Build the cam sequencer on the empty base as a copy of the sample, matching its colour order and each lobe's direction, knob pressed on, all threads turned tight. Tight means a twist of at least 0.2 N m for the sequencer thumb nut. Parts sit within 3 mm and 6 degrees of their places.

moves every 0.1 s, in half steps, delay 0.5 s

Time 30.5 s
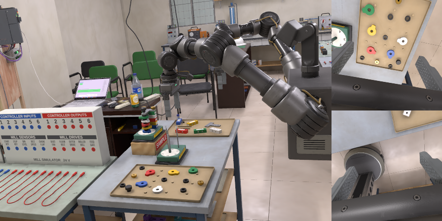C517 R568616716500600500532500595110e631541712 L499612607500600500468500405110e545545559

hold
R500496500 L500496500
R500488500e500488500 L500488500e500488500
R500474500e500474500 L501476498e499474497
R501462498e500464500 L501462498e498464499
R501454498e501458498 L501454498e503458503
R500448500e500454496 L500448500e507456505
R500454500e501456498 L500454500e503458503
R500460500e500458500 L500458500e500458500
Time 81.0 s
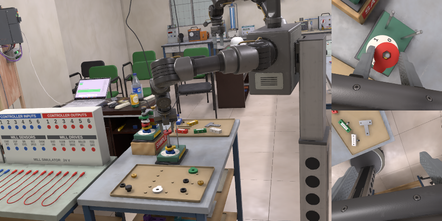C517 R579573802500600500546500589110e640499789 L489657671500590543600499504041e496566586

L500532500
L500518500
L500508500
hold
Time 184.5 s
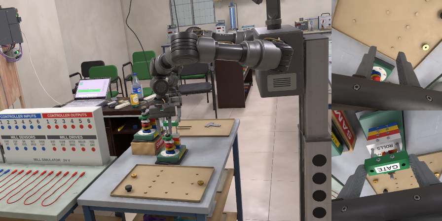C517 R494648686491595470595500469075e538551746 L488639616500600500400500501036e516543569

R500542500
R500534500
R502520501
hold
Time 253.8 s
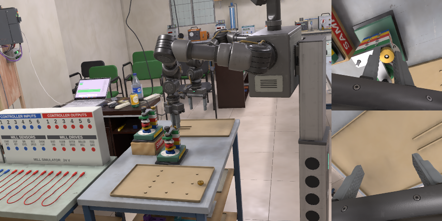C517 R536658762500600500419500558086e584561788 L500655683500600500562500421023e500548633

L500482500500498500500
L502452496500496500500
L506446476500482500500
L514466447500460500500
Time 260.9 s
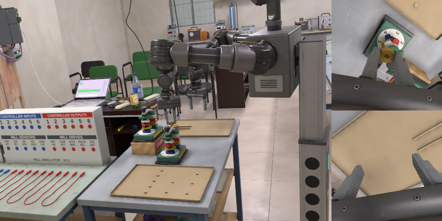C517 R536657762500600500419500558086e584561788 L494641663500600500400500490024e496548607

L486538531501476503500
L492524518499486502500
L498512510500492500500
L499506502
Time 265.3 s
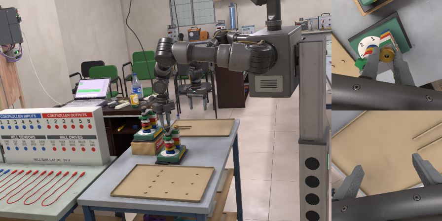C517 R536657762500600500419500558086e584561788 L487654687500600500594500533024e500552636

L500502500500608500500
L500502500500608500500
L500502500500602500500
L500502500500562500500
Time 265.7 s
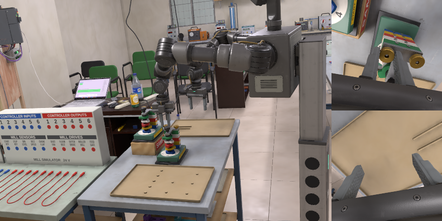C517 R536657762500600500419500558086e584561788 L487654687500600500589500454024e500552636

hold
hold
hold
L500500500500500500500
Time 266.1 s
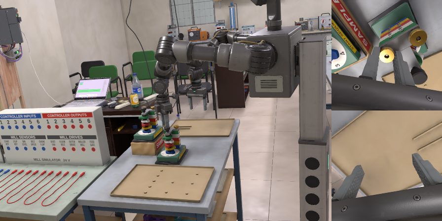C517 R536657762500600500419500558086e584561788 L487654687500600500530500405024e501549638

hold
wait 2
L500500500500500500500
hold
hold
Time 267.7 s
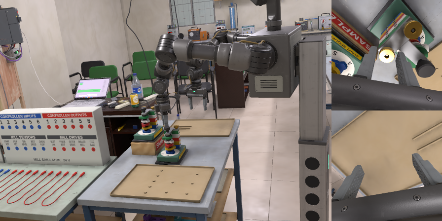C517 R536657762500600500419500558086e584561788 L487654687500600500520500402034e502548638

L500500500500388500500
L500500500500390500500
L500500500500390500500
L500500500500388500500
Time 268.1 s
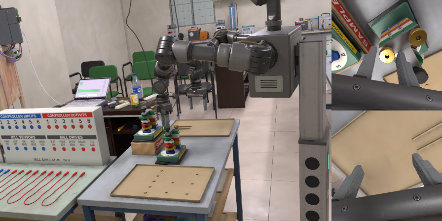C517 R536657762500600500419500558086e584561788 L487654688500600500562500421034e500553636

L501500498500390500500
L501500498500388500500e501508498
L500500500500390500500
L502498501500392500500e501496503
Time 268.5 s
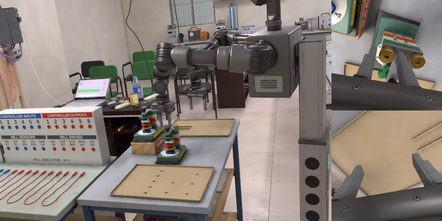C517 R536657762500600500419500558086e584561788 L487654688500600500600500493034e499558633

L502500501500390500500
L500500500500388500500e501496503
L501502498498388499500
L500498500500388500500e500496500
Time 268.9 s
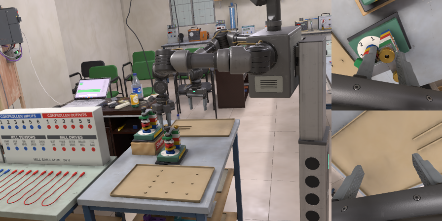C517 R536658762500600500419500558086e584562788 L487654687500600500572500569034e498562632

L500500500500390500500e500494500
L500500500500390500500e500496500
L502500501500388500500e501500503
L500498500500390500500e500498500
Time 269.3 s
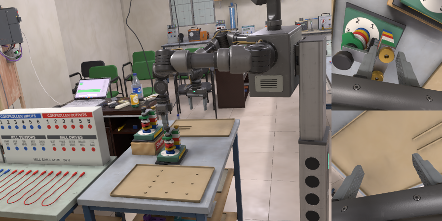C517 R536658762500600500419500558086e584561788 L487654687500600500497500600034e498562632

L500500500500388500500e501498503
L500500500500388500500e500504500
L500498500500390500500e500500500
L501500498500390500500e500502500
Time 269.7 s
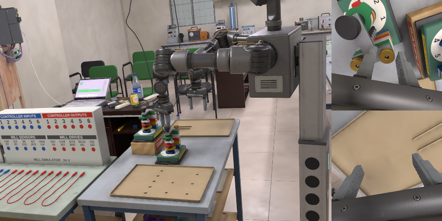C517 R536658762500600500419500558086e584561788 L487654687500600500425500566034e498561632

L500498500500388500500e501496503
L500500500501400498500
L500500500501440498500
L500500500500480500500
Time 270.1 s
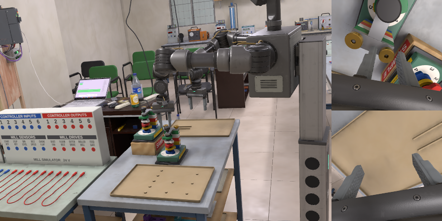C517 R536657762500600500419500558086e584561788 L487654688500600500401500488034e498561632

hold
L503500499500500500474
hold
L500500500
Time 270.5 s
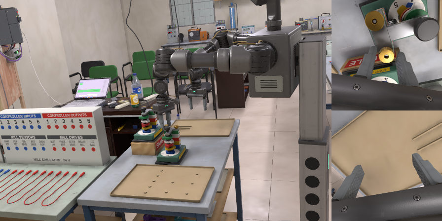C517 R536658762500600500419500558086e584561788 L487654688500600500436500423034e498562632

hold
hold
hold
hold
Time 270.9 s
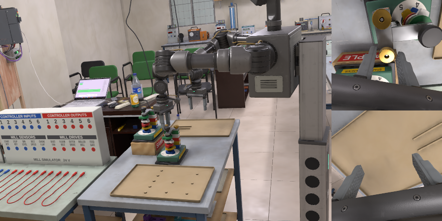C517 R536657762500600500419500558086e584561788 L487654687500600500439500421034e498562632

hold
L500500500500546500500e501484503
L500500500500592500500
L500500500500610500500
L500500500500612500500e506472511
L500500500500612500500
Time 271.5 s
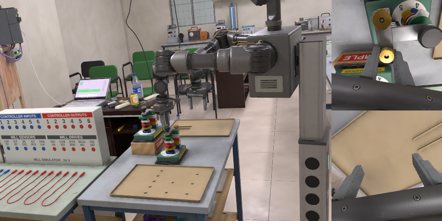C517 R536657762500600500419500558086e584561788 L487654687500600500439500421025e498562632

L500500500500610500500
L500500500500608500500
L500500500500612500500
L500500500500610500500e504490506
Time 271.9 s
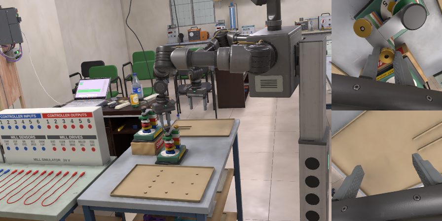C517 R536657762500600500419500558086e584561788 L487654687500600500403500474025e499559633

L500500500500608500500e500500500
L500500500500610500500e499502497
L502500501500610500500
L502500501500610500500e500502500
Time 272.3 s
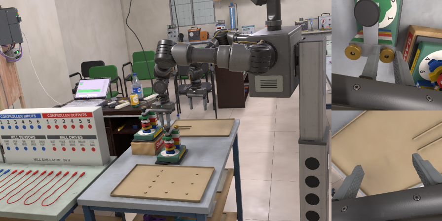C517 R536657762500600500419500558086e584561788 L487654687500600500422500562025e500552636

L500502500500612500500e497510497
L500500500500612500500
L500500500500612500500e500500500
L500500500500612500500e499502497
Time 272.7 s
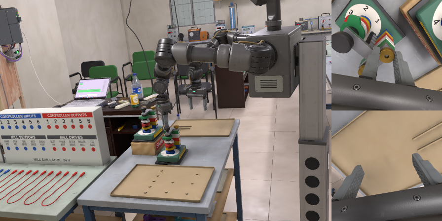C517 R536658762500600500419500558086e584561788 L487654687500600500492500600025e501552636

L500500500500610500500e499502497
L501500498500610500500e500500500
L501500498500610500500e500500500
L501500498500610500500e500500500
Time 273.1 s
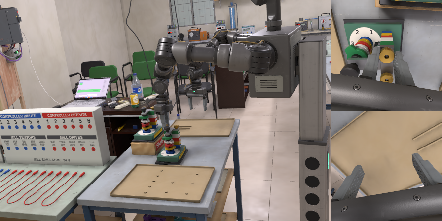C517 R536657762500600500419500558086e584561788 L487654688500600500568500573025e500552636

L500500500500612500500e501498503
L500500500500612500500e500500500
L500500500500612500500e499506502
L500500500500610500500
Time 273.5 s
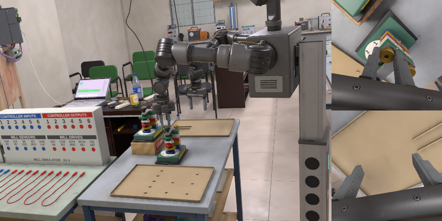C517 R536657762500600500419500558086e584561788 L487654688500600500600500510025e500552636

L500502500500602500500
L500500500500566500500
L500500500500524500500
hold
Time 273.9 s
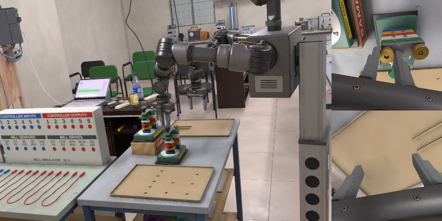C517 R536657762500600500419500558086e584561788 L487654688500600500574500433025e500552636

hold
L500500500500500500510
L500500500500500500509
hold
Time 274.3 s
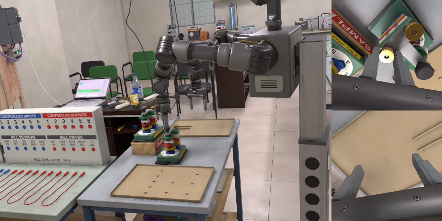C517 R536658762500600500419500558086e584561788 L487654687500600500524500403025e501550637

hold
L500500500500492500500
L500500500500454500500
L500500500500412500500
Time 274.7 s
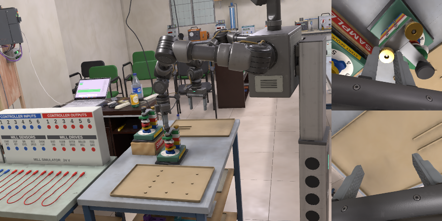C517 R536657762500600500419500558086e584561788 L487654687500600500523500403035e501550637

L499500497500392500500
L501500498500390500500
L500500500500390500500
L500500500500388500500
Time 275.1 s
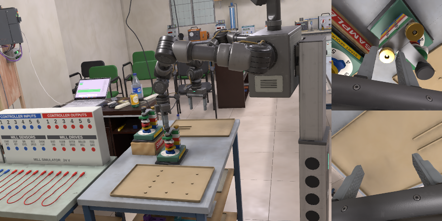C517 R536657762500600500419500558086e584561788 L487654688500600500536500407034e501551637

L500500500500388500500
L500500500500390500500
L500500500500388500500e499514497
L501500498498390499500
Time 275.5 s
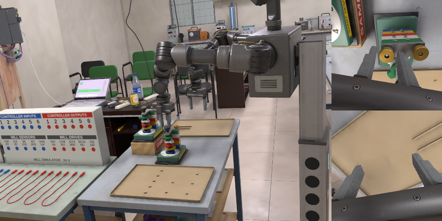C517 R536657762500600500419500558086e584561788 L487654687500600500593500463034e499557634

L502500501500390500500e500498500
L502500501500390500500
L500498500500388500500e500496500
L500500500500388500500e501494503
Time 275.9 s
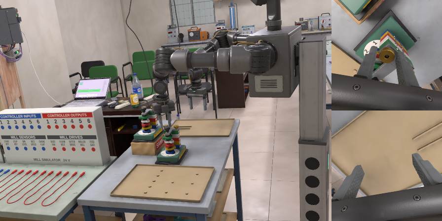C517 R536657762500600500419500558086e584561788 L487654687500600500594500535034e498561632

L500500500500390500500e501494503
L500500500500390500500
L500500500498390499500e499502502
L501502498498390499500e502494505
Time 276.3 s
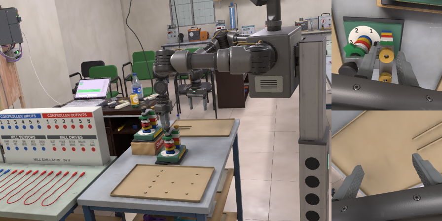C517 R536657762500600500419500558086e584561788 L487654687500600500527500596034e498562632

L500498500500388500500e500494500
L502498501500390500500e500498500
L500498500500388500500e500502500
L501502498500388500500e499500497
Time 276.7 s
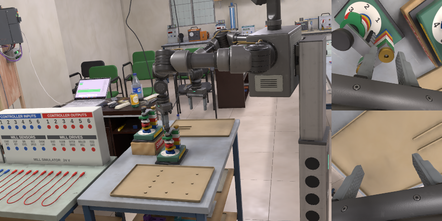C517 R536657762500600500419500558086e583560788 L487654687500600500448500586034e498562632

L500500500500390500500
L500500500500388500500e500500500
L500500500500388500500
L500498500500398500500e499510497
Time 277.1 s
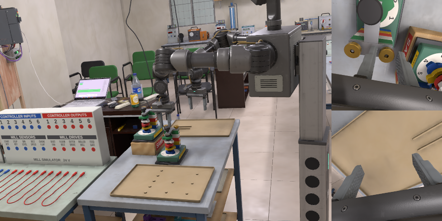C517 R536657762500600500419500558086e584560788 L487654687500600500404500529034e498561632

L501500498500436500500
L500500500500478500500
hold
L500498500500500500475
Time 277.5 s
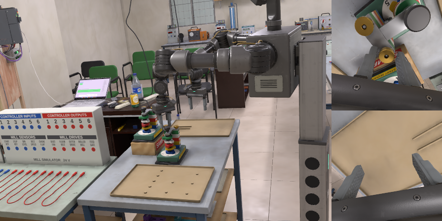C517 R536657762500600500419500558086e584560788 L487654688500600500420500440034e498562632

hold
hold
hold
hold
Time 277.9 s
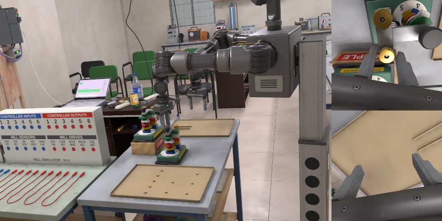C517 R536657762500600500419500558086e584561788 L487654687500600500441500420034e498564632

hold
L501500498500546500500
L501500498500592500500
L501500498500612500500e505472509
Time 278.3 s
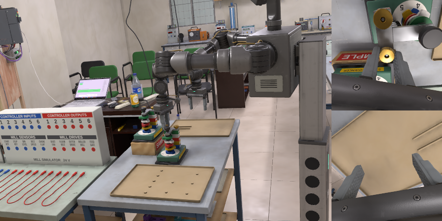C517 R536657762500600500419500558086e584561788 L487654688500600500441500419025e498563632

L501500498500612500500
L501500498500612500500
L500500500500610500500
L500500500500610500500e507472514
L500500500500610500500
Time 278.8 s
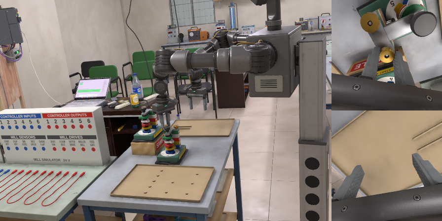C517 R536658762500600500419500558086e584561788 L487654688500600500408500461025e498560633

L500500500500610500500
L500500500500610500500e502492501
L500500500500610500500e499502497
L498500499500610500500e498508499
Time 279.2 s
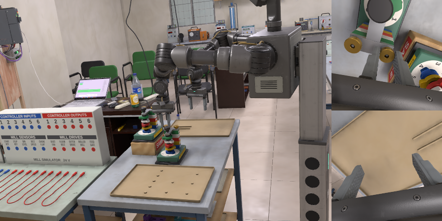C517 R536657762500600500419500558086e584561788 L487654688500600500409500542025e500555635

L498500499500612500500
L498500499500610500500e500500500
L500500500500610500500
L500500500500610500500e500500500
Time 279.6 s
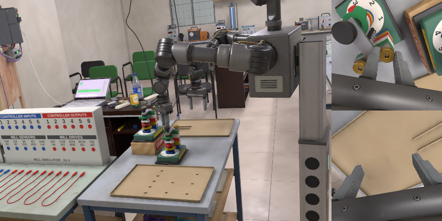C517 R536658762500600500419500558086e584561788 L487654687500600500470500595025e500552636

L500500500500610500500e499504497
L500500500500612500500
L500500500502612501500e500500500
L500500500502612501500e498506499
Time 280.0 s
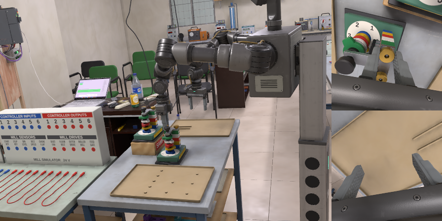C517 R536658762500600500419500558086e584561788 L487654687501600500550500586025e500552636

L500500500500612500500e498506499
L500500500500610500500e499502497
L500500500500612500500e500500500
L500500500500612500500e500500500
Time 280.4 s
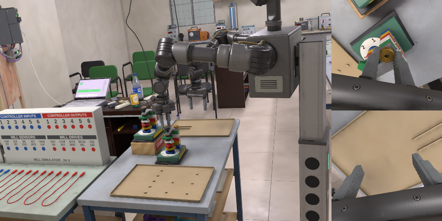C517 R536657762500600500419500558086e584561788 L487654687500600500598500522025e500552636

L502500501500612500500
L502500501500604500500
L502500501500566500500
L502500501500524500500
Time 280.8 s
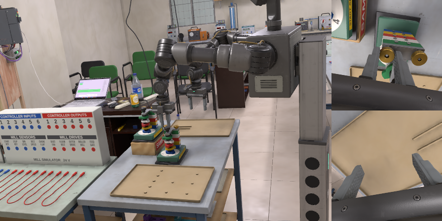C517 R536658762500600500419500558086e584561788 L487654687500600500582500442025e500552636

hold
hold
L502500501500500500510
L502500501500500500509
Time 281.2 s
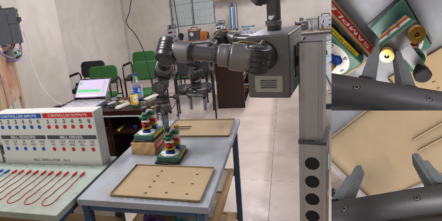C517 R536657762500600500419500558086e584561788 L487654687500600500526500404025e501550637

hold
hold
hold
hold
L498500499500474500500
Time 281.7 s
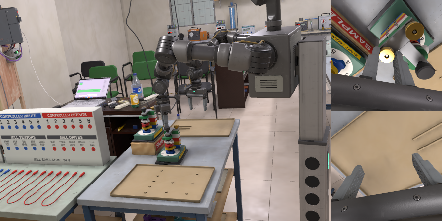C517 R536657762500600500419500558086e584561788 L487654687500600500525500403025e501550637

L498500499500430500500
L500500500500400500500
L500500500500390500500
L501500498500388500500
L501500498500390500500
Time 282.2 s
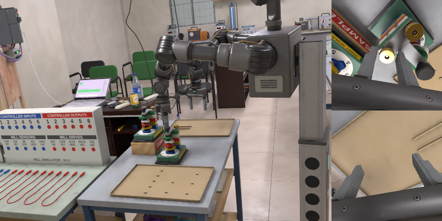C517 R536657762500600500419500558086e584561788 L487654688500600500527500404034e501550637

L500500500500390500500
L500500500500390500500
L500500500500388500500
L500500500500390500500e499508497
